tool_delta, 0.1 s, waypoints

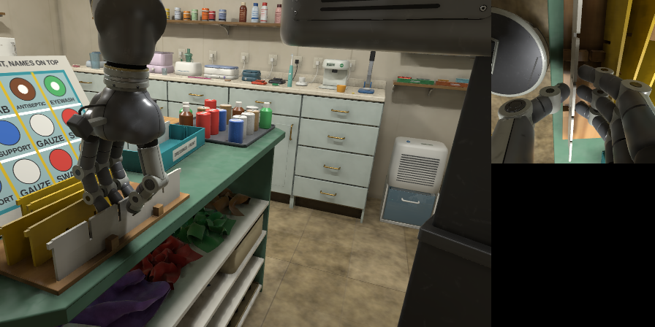R -177 238 496, -8 100 3, -93 -9 35, 8, tips 0 -17 175, 30 15 178, 0 15 178, -30 15 178. Base. Camera 1109, 2 33 95, 100 -5 0

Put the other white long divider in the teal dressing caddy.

R500500500500500500497t500503500i500496500m500497500r500497500
